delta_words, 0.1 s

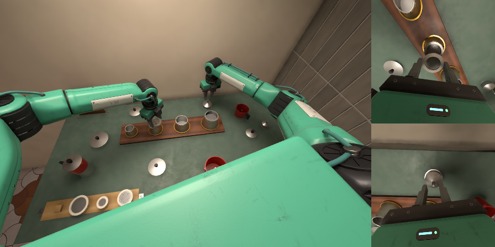R 141 633 641, 0 100 0, 94 1 34, 30. L -155 599 431, 0 100 0, 53 0 85, 55. Base. Camera 717, 0 82 57, 100 0 0

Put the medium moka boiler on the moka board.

R right 1 down 12 near 3 tipaway 0 L left 10 down 13 away 5 tipaway 0 close 9 B500500500
